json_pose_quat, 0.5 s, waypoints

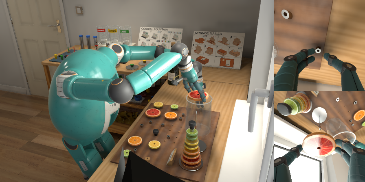R 579 -39 308, 30 25 -92, -65 76 -1, 84, tips 0 -52 145, 12 49 146, -12 49 146. L 549 326 56, 17 -4 -99, -5 100 -5, 22, tips 0 20 145, 12 -19 147, -12 -19 147. Base. Camera 743 -1146 880, -34 83 -44, 93 35 -6
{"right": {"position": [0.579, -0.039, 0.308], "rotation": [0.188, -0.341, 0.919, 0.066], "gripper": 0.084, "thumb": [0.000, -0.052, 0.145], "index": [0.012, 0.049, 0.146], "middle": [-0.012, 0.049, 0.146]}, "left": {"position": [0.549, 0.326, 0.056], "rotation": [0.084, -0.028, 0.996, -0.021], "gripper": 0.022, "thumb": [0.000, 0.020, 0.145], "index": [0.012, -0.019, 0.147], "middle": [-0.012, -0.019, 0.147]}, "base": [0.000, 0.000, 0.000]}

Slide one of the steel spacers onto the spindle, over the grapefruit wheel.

{"right": {"position": [0.575, -0.035, 0.248], "rotation": [0.186, -0.347, 0.917, 0.066], "gripper": 0.070, "thumb": [0.000, -0.048, 0.145], "index": [0.012, 0.047, 0.147], "middle": [-0.012, 0.046, 0.146]}, "left": {"position": [0.550, 0.323, 0.032], "gripper": 0.023, "thumb": [0.000, 0.020, 0.146]}}
